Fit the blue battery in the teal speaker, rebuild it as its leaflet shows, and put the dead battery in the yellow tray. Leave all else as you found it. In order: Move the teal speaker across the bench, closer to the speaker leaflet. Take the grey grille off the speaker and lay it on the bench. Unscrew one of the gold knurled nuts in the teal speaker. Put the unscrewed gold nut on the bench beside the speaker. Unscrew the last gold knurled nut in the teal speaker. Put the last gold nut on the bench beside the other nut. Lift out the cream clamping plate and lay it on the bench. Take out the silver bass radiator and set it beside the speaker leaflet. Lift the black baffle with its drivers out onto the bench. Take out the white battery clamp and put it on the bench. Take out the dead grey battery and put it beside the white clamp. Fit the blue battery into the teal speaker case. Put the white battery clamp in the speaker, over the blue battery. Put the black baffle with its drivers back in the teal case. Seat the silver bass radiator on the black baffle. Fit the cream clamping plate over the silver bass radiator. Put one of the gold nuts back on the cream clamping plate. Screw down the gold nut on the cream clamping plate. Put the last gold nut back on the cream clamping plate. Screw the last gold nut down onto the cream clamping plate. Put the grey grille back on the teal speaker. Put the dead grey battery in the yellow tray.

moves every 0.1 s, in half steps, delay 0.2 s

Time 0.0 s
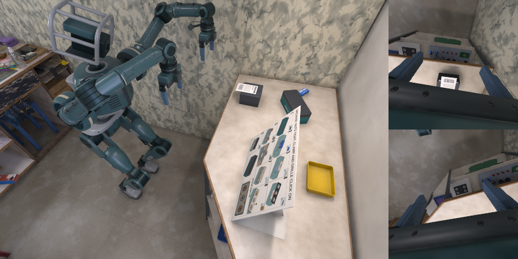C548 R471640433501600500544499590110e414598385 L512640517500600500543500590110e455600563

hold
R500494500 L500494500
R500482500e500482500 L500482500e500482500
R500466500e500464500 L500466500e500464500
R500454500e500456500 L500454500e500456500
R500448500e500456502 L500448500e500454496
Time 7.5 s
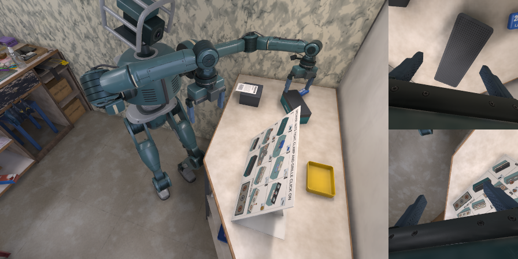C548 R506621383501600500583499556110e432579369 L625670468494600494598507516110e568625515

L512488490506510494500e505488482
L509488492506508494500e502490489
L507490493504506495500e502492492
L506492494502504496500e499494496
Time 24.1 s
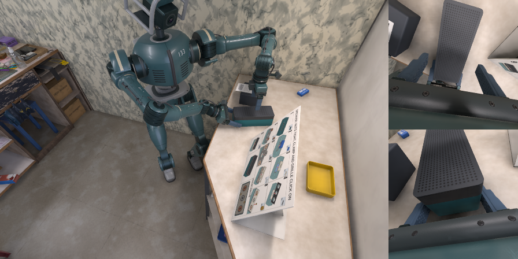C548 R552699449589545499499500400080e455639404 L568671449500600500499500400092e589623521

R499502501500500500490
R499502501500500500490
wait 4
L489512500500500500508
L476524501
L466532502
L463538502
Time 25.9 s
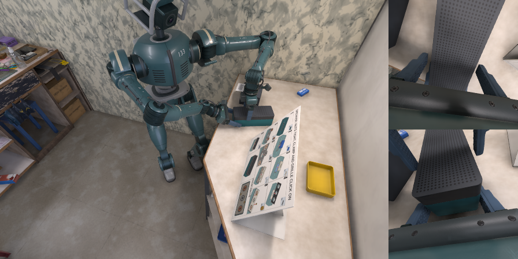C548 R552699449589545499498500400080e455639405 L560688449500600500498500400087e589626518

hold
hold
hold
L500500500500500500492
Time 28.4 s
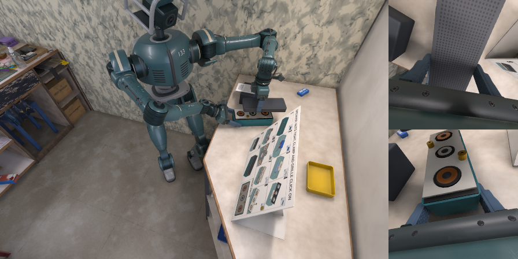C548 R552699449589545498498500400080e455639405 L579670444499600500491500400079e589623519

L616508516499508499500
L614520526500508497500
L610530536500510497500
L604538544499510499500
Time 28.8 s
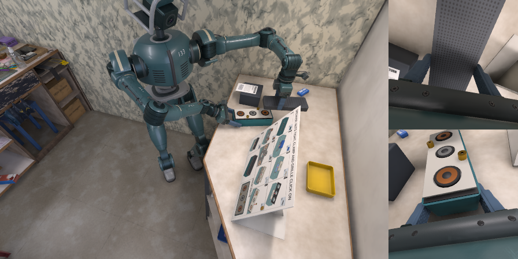C548 R552699449589546498498500400080e455639405 L601671447499600500485500401079e589624522

L594548554499508499500
L584558558500508497500
L570570561500510497500
L556578558500510497500
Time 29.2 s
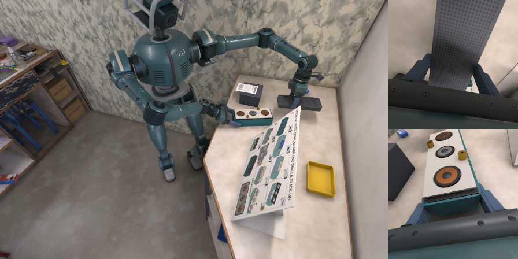C548 R552699449589546498498500400080e455639405 L622681458499600500478500402079e588626526

L535572542
L517560523500504500500
L505542511
L501526504
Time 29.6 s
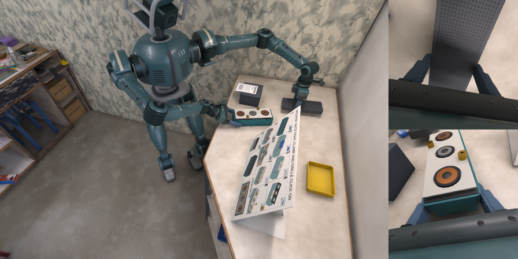C548 R552699450589546498498500400080e455639405 L630696468500600500473500404079e588628529

L500514500
L499508499
L500504500
L500504500
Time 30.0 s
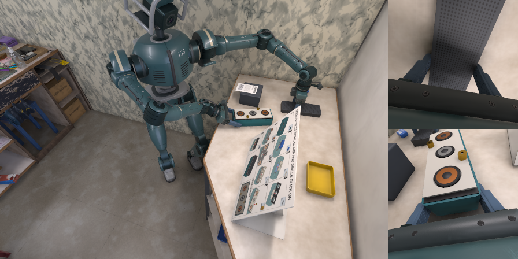C548 R552699450589546499498500400080e455639405 L630700468500600500472500404079e588628528

hold
hold
L500502500499500499515
hold
L500500500
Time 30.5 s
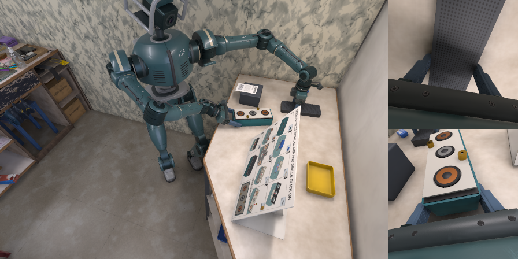C548 R552699450589546499498500400080e455639405 L630700468500600500472501404080e588628528

L500494500
L500478500
L499458499500504500460
L492438486500518500460
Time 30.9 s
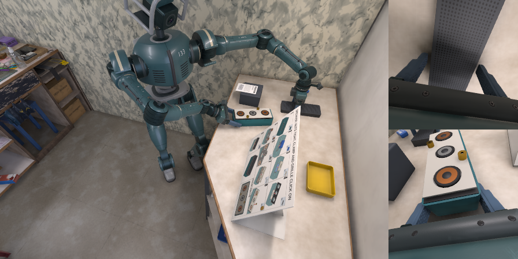C548 R552699450589546499498500400080e455639405 L630699468500600500472500404094e587628529

L482426470500534500460
L466424453501546501460
Re497508500 L447430442501550501460e506482475
L428442442500552500460
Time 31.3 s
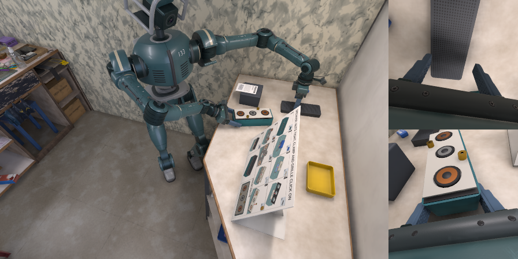C548 R552699450589546499498500400080e455639405 L627685464500600500456500410071e588627527

L415452449500552500500
L403468460500552500500
L396480473500552500500
L391492491501552501500
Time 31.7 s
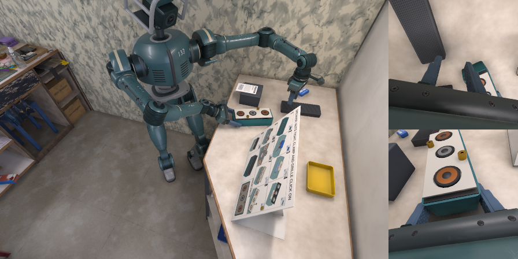C548 R552699450589546499499500400080e455639405 L610673452501600500424501435035e589624524

L390506506500552503500
L398526524500550503500
L412542535500548503500
L441550531500540503500
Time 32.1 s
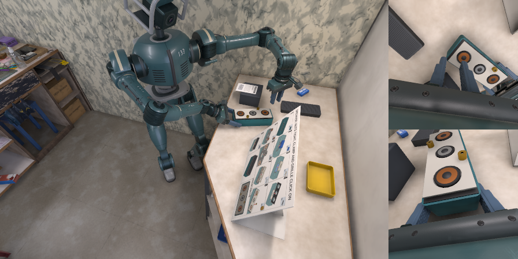C548 R552699450589546499499500400080e455639405 L584673451501600500404501474026e588625527

L469548519499528501500
L489530508500514500500
L497510503501506501500
L501502501
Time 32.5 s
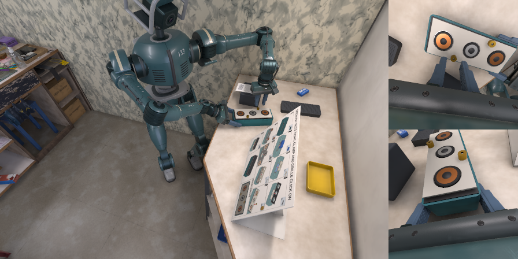C548 R552699450589546499499500400080e455639405 L576682456501600500400501496026e587626531

hold
hold
L500500500
L500506500
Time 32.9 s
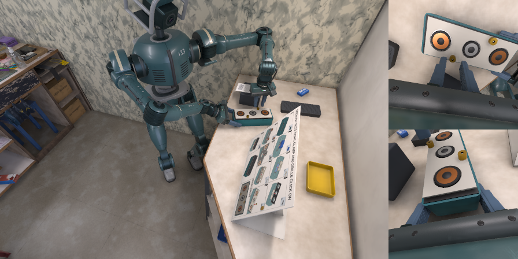C548 R552699450589546499499500400080e455639405 L576682456500600500400500497026e587626531

L501516501500504500500
L503524503
L501524501
L501518501500502500494
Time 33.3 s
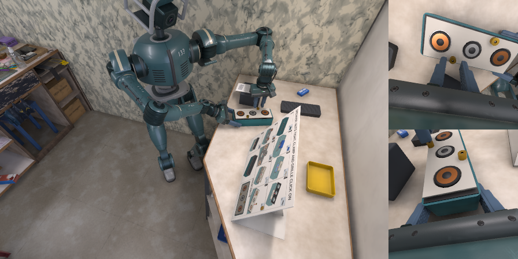C548 R552699450589546499499500400080e455639405 L576685456500600500400500499026e587626531

L500508500
L500502500
hold
L500500500500500500488
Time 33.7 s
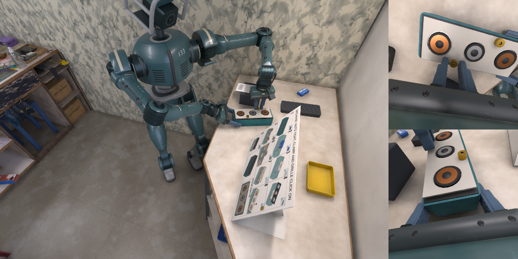C548 R552699450589546499499500400080e455639405 L576688457500600500400500500020e587627531

L500502500
hold
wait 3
L500502500500450500500
L500502500500400500500
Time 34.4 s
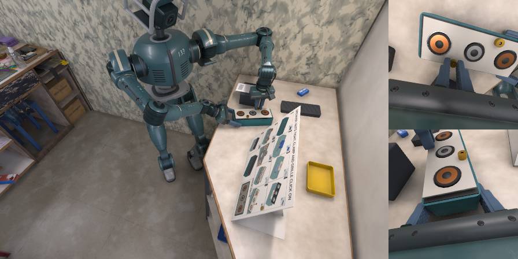C548 R552699450589546499499500400080e455639405 L576688457500600500400500500013e587627531

L500502500500382500500
L500502500500382500500
L500502500500382500500
L501502501501382501500
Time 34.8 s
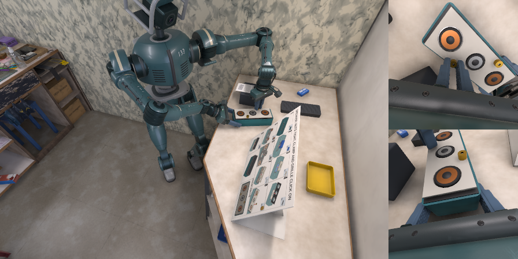C548 R552699450589546499499500400080e455639405 L576688456500600500424500435013e587627531

L501502501501382501500
L501502501501380501500
L501502501501380499500
L501502501503382500500
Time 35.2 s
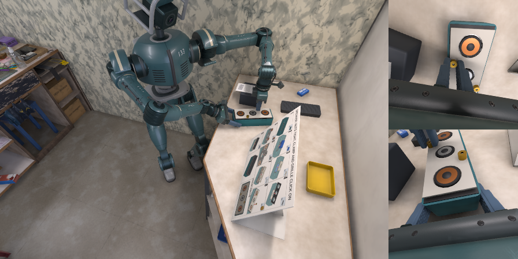C548 R552699450589546499499500400080e455639405 L576688456500600500503500400013e587627531

L501502501501382501500
L501502501501382501500
Re499506499 L501502501503382500500e501494499
L501502501503382500500
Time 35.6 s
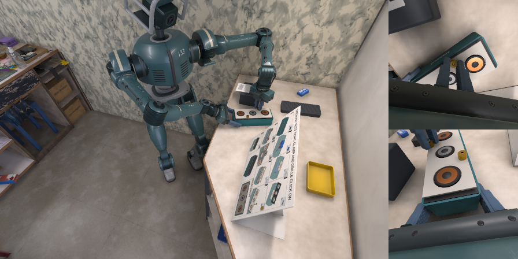C548 R552699450589546499499500400080e455639405 L576688456500600499586500449013e587627531

L501500501501382501500
L500500503500382500500
L500500503500380500500
L500502503501382501500
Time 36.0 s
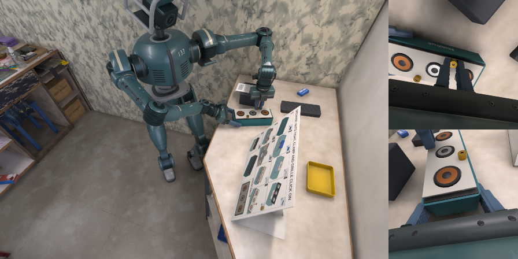C548 R552699450589546499499500400080e455639405 L576688456500600500597500525013e587627531

L500502500501382501500
L500500500501382501500
L500500500500382500500
L500500500500382500500
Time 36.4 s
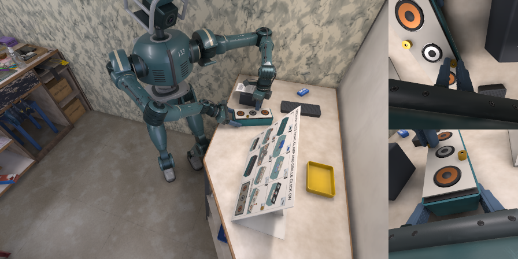C548 R552699450589545499499500400080e454639404 L576688456500600500541500591013e587627531

L500500500501382501500
L500500500501382501500
L500500500500382500500
L500500500500390500500
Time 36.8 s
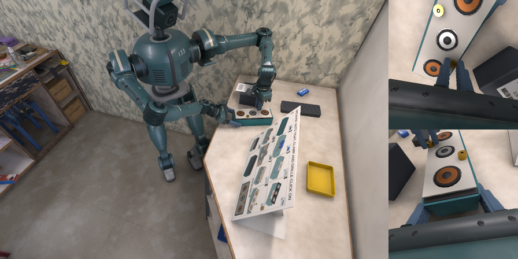C548 R552699450589545499499500400080e455639405 L576688457500600500455500589013e587627531

L500502500500430500500
hold
hold
L500502500500500500500
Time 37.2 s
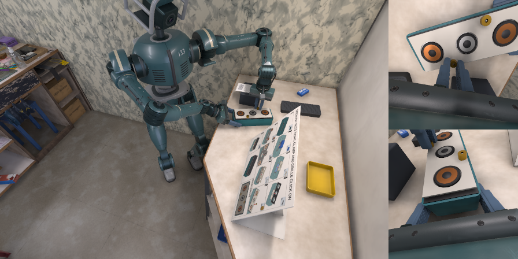C548 R552699450589545499499500400080e455639405 L576688457500600500410500544013e587627531

hold
L500502500500508500510
L500502500500550500507
L501500499500594500500
L501498499500614500500
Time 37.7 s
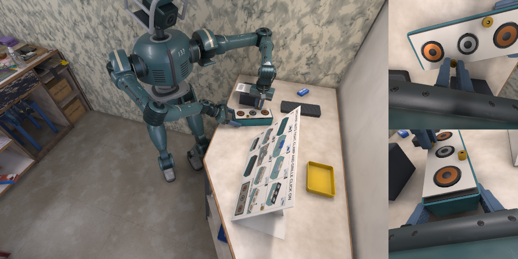C548 R552699450589545499499500400080e454640405 L576688457500600500414500550021e587627531

L500500500500618500500
L500502500499618499500
L499500499499618499500
L500500500500618500500
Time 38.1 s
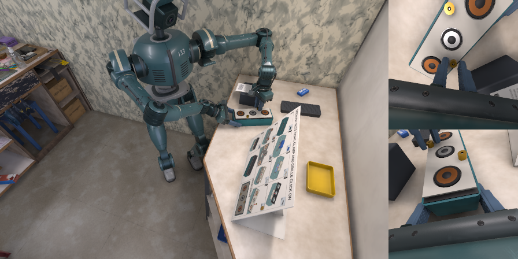C548 R552699450589545499499500400080e455639405 L576688457500600500481500598020e587628531

L500500500500618500500
L500500500500618500500
L500500500500618500500
L500500500500618500500
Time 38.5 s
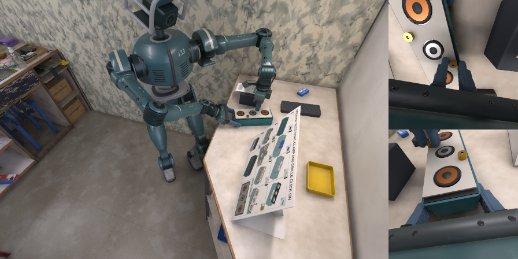C548 R552699450589546499499500400080e455639405 L576688456500600500565500576020e587628531

L500500500500618500500
L500500500500618500500
L500500500500618500500
L500500500500618500500
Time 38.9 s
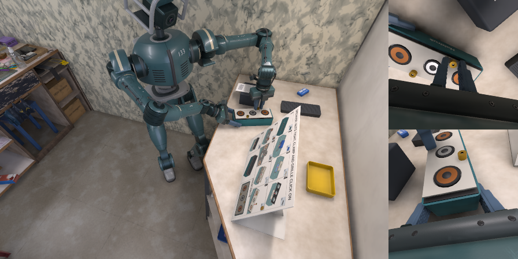C548 R552699450589546499499500400080e455639405 L576688456500600500600500497020e587628531

L500500500500620500500
L500500500500618500500
L500502500500618500500
L500502500497618500500e500492503
